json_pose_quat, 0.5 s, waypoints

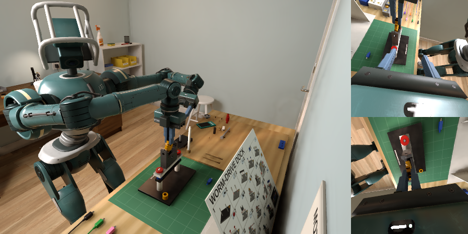R 471 71 204, 0 -1 -100, 100 3 0, 9. L 409 226 233, -1 -81 -58, -100 1 1, 68. Base. Camera 859 -525 637, -47 77 -42, 85 53 3
{"right": {"position": [0.471, 0.071, 0.204], "rotation": [0.001, 0.698, 0.716, -0.002], "gripper": 0.009}, "left": {"position": [0.409, 0.226, 0.233], "rotation": [0.329, 0.627, -0.630, 0.320], "gripper": 0.068}, "base": [0.000, 0.000, 0.000]}

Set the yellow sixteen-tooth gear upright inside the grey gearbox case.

{"right": {"position": [0.472, 0.071, 0.190], "gripper": 0.000}, "left": {"rotation": [0.330, 0.627, -0.630, 0.320]}}
